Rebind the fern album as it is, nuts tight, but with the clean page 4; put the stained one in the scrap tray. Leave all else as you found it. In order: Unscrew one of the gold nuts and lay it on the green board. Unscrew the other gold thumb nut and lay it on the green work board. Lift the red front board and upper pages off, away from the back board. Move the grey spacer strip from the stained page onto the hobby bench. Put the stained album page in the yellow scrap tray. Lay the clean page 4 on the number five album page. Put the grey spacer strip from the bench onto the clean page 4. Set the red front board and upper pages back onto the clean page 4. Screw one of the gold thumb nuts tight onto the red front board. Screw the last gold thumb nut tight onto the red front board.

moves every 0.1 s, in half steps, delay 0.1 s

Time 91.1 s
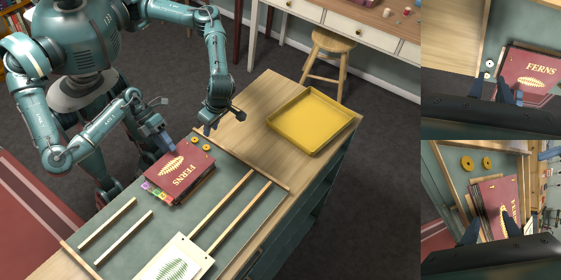C550 R466761453552573456556432454049e387731422 L499742461487599511436500423029e497684530

R507508493
R507504495
R508502494
R508500494
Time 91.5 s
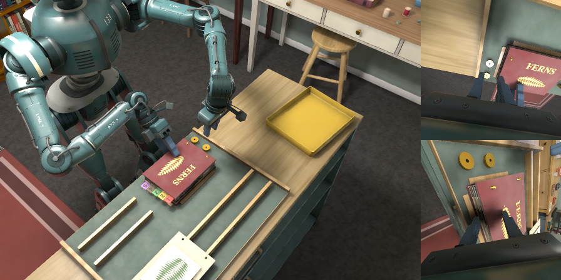C550 R468762452550576459559435452049e387731422 L499742461487599511436500423029e497684530

R504496498496500496500
R500490500492500490500
R499488501486500482500
R497488500479500475500e493500499
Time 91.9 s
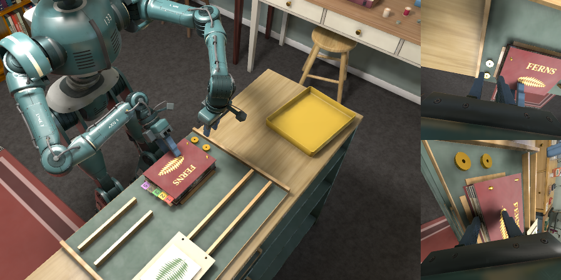C550 R469762451552573457557432454049e387731422 L499742461487599511436500423029e497684530

R497488503476500473500
R497488503477500471500
R497492503477500471500
R497494503476502473500
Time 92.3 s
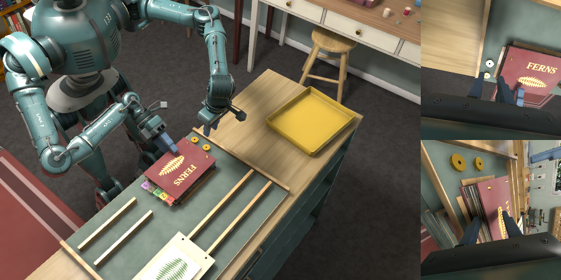C550 R468759452567550445539414468049e385733422 L499742461487599511436500423029e497684530

R499496501476502473500
R499496501477500471482
R500500500482498475500
R501502499485500481500
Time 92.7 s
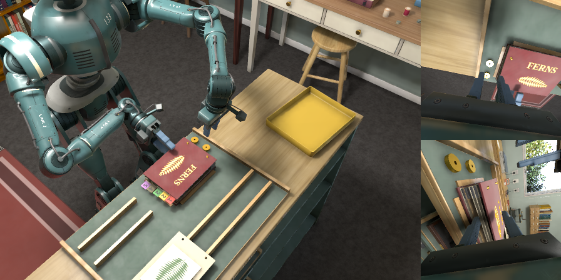C550 R467758452575525439520403484041e384736424 L499742461487599511436500423029e497684530

R499498499e506500503
R497494500497500497500
hold
hold
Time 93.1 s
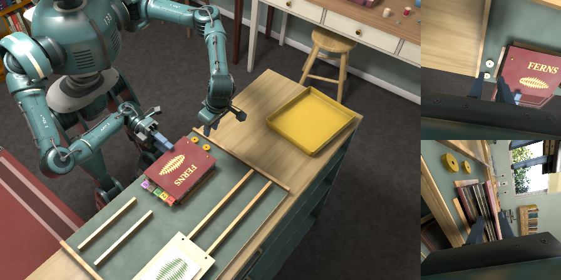C550 R467758452576517437514401490031e384736424 L499742461487599511436500423029e497684530

R500498500
hold
R501500499
R510502492499500499500
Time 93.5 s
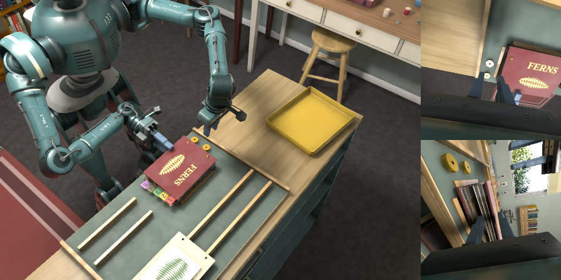C550 R467758452576517438514402490031e384736424 L499742461487599511436500423029e497684530

R519502485497500497500
R526502478
R529504475499500499500
R535504470498502496500
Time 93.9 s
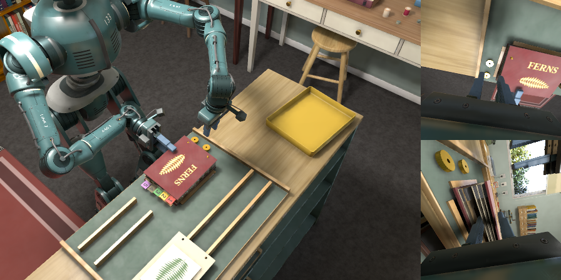C550 R470758450577516438513401491031e385735424 L499742461487599511436500423029e497684530

R535504467498502496497
R522502476
R509500487497500500497
hold
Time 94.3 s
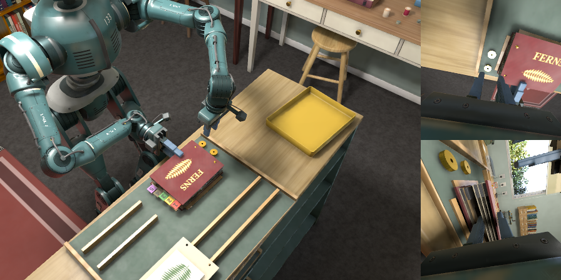C550 R475759446577515437511401491028e386735424 L499742461487599511436500423029e497684530

R504500493499502499497
hold
hold
hold
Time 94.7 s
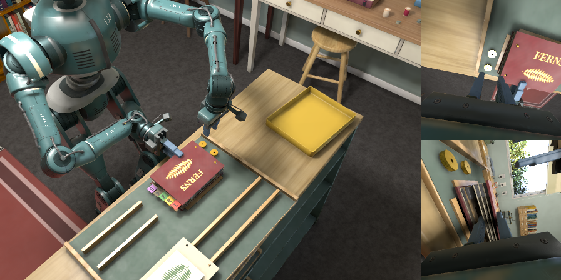C550 R475759446577515437511401491025e386735424 L499742461487599511436500423029e497684530

hold
hold
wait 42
R504502493
hold
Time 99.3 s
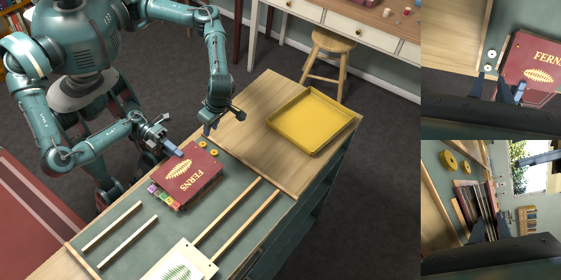C550 R475759446576514437511401491025e386735424 L499742461487599511436500423029e497684530

hold
R503498494
R503492494497502497500
R503486494e506490497
R501480496497502497500
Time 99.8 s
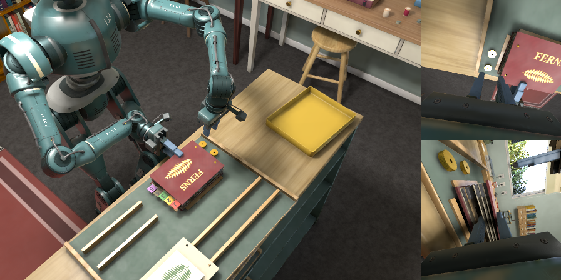C550 R475758446576514437511401492025e386735424 L499742461487599511436500423029e497684530

R501474496
R501466499
R501468499
R500476500
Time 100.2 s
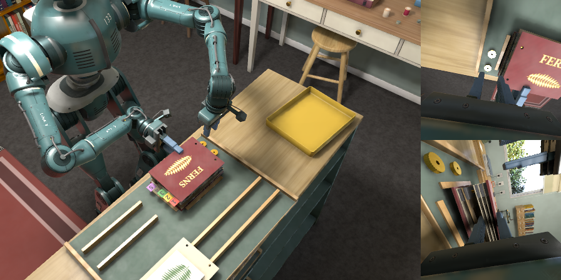C550 R475753445576513436510401492025e387733423 L499742461487599511436500423029e497684530

R500486500
R500494500499500499500
hold
R500500500
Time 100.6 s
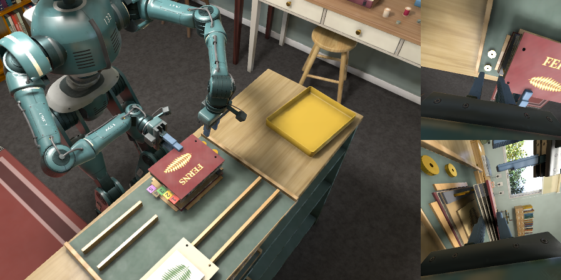C550 R475750445576513436510401492025e387732422 L499742461487599511436500423029e497684530

hold
hold
hold
hold
hold
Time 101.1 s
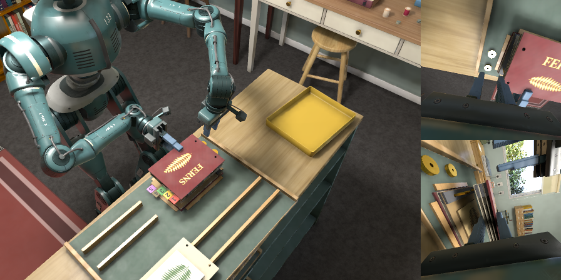C550 R475750445576512436510401492025e387732423 L499742461487599511436500423029e497684530

hold
hold
hold
hold
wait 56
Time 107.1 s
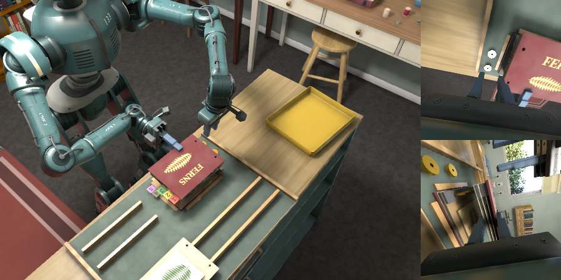C550 R475750445576512436510401492025e387732423 L499742461487599511436500423029e497684530

hold
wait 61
R500496500
R500492500
R499490499
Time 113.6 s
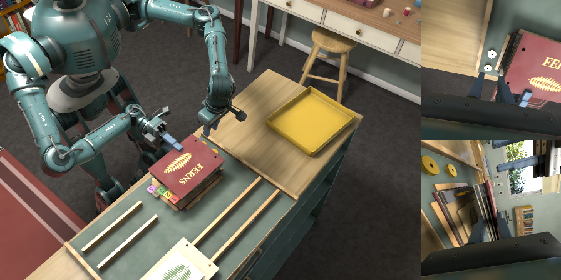C550 R475750445576512436510401492025e387732422 L499742461487599511436500423029e497684530

R496492496
R487496488499500499500 L501500499
R475500477 L503500497
R462502465499500499500e459486473 L505500494501502499500
